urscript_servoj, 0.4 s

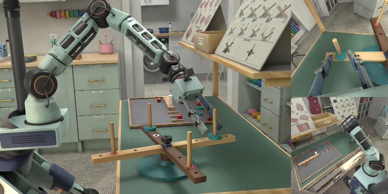R joints -26 43 -50 103 -27 17 -100, 615 -273 857, 36 -66 -66, -88 -48 0, 55. Torso joints 200. Base. Camera 336 -1324 1204, 7 97 -22, 100 -8 -4
servoj([-0.4595, 0.7433, -0.8691, 1.7944, -0.4716, 0.2920, -1.7509])
rq_move(153)
set_torso([0.200])
set_base([0.000, 0.000, 0.0000])

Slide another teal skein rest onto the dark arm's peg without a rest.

servoj([-0.6078, 0.6187, -0.8347, 1.8508, -0.4113, 0.4241, -1.8082])
set_base([0.000, 0.000, -0.0001])
